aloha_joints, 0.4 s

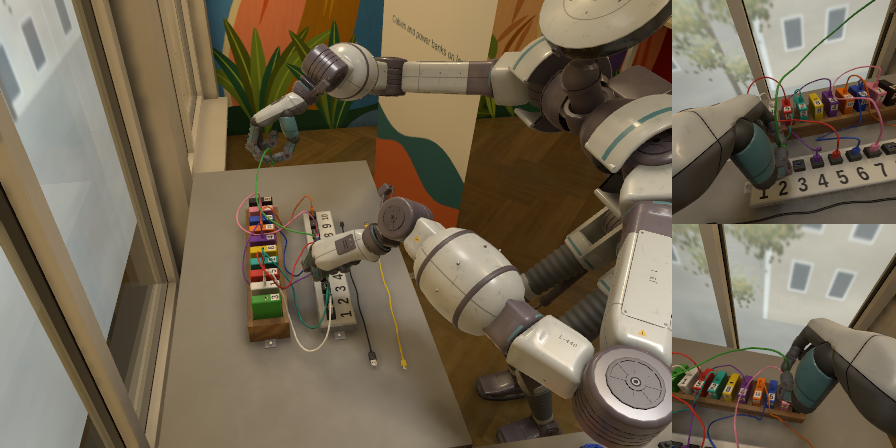R joints 102 46 -56 111 53 -79 73, 805 -117 247, 12 36 -92, 99 -16 6, 0, tips 22 46 133, 28 66 137, 9 55 79. L joints 95 56 -70 125 41 -68 86, 706 122 100, 11 -36 -93, -99 -15 -6, 0, tips 24 -46 133, 28 -68 136, 9 -55 79. Torso joints 370. Base. Camera 811 942 880, -12 -78 -61, -99 15 0
[1.660, 0.981, -1.218, 2.187, 0.717, -1.182, 1.506, 0.00, 0.024, -0.046, 0.133, 0.028, -0.068, 0.136, 0.009, -0.055, 0.079, 1.776, 0.797, -0.974, 1.936, 0.925, -1.371, 1.267, 0.00, 0.022, 0.046, 0.133, 0.028, 0.066, 0.137, 0.009, 0.055, 0.079, 0.370, 0.000, 0.000, 0.000]

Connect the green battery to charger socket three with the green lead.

[1.651, 0.983, -1.233, 2.186, 0.691, -1.178, 1.525, 0.00, 0.027, -0.069, 0.119, 0.032, -0.047, 0.121, 0.009, -0.055, 0.080, 1.768, 0.794, -0.979, 1.934, 0.912, -1.362, 1.271, 0.00, 0.028, 0.070, 0.119, 0.033, 0.043, 0.119, 0.009, 0.055, 0.079, 0.370, 0.000, 0.000, 0.000]
